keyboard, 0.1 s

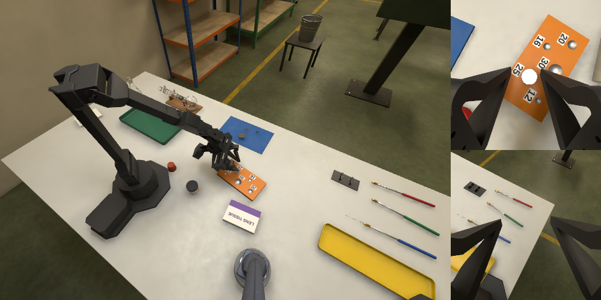R 672 438 94, 10 69 72, 99 -13 -2, 66. L 41 615 402, 54 84 -10, -18 0 -98, 40. Camera 661, 0 79 61, 100 0 0

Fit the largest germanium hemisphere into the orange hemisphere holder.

L> d2 r8 w17 q2 x1
